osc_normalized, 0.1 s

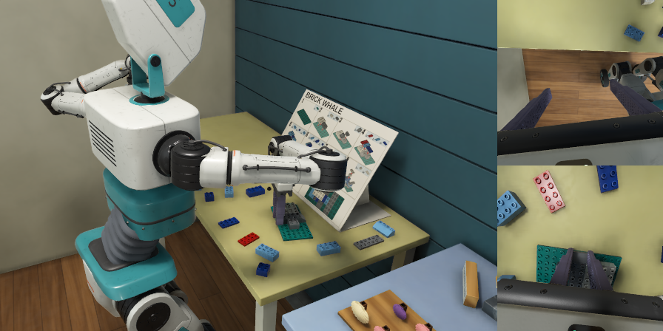R 416 -135 804, 0 0 -100, 46 89 0, 30. L 218 440 972, 0 0 -100, 0 -100 0, 128. Base. Camera -353 -968 1569, 54 71 -45, 80 -61 1

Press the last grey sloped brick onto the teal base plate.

[0.000, 0.000, 0.019, -0.005, -0.006, 0.000, 0.37, 0.000, 0.000, 0.000, 0.000, 0.000, 0.000, -1.00, 0.000, 0.000, 0.000]
